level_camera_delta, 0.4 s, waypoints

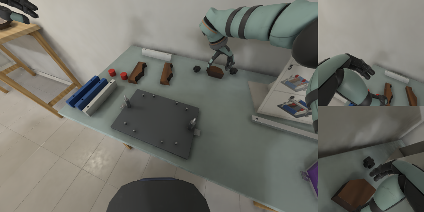R 288 319 456, 0 100 0, 100 0 -10, 73, tips 12 -4 105, 18 82 105, 3 82 106. L -251 67 258, 76 57 30, 36 0 -93, 45, tips 13 -10 104, 17 -68 105, 3 -69 105. Base. Camera 368, 1 82 57, 100 -1 0

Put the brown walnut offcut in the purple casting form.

R500520500500500500499t500500500i500500500m500500500 L500500500500499500499t500501500i500500500m500500500 B500500500
